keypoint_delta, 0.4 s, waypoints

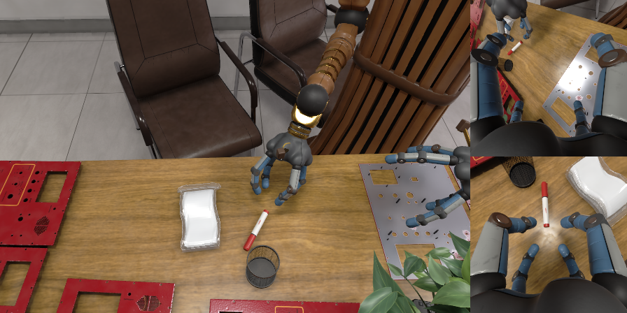R 110 856 488, -33 78 -53, -31 44 84, 72, tips 0 -46 179, 46 0 179, 0 45 179, -45 0 179. L 454 739 443, -66 72 20, 30 0 96, 195, tips 0 110 179, 110 0 179, 0 -110 179, -110 0 179. Camera 924, 0 81 58, 100 0 0

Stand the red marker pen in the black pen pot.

R497500496499501503502497495t500503500i498500500m500498500r502500500 L500500500500500500500500500m500500500
